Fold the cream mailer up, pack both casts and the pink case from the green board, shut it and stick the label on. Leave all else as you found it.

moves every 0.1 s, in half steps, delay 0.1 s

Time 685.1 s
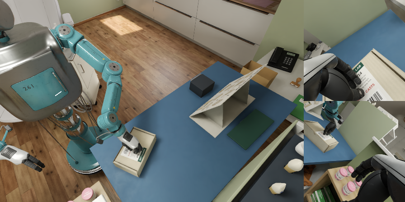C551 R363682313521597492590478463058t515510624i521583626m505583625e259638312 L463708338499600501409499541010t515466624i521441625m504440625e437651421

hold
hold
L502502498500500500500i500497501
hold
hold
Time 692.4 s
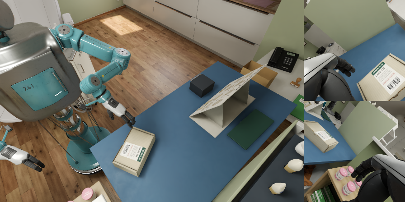C551 R363682312521597492590478463058t515510624i521583626m505583625e259639312 L453672358503600499409504541089t515505624i521401625m504401625e448643437

hold
hold
hold
hold
hold
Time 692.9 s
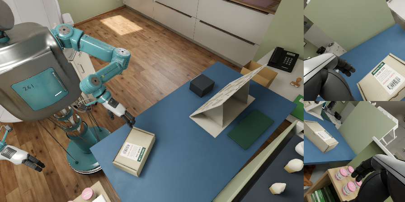C551 R363682312521597492590478463058t515510624i521583626m505583625e259639312 L453672358503600499409504541089t515505624i521401625m504401625e448643437

done
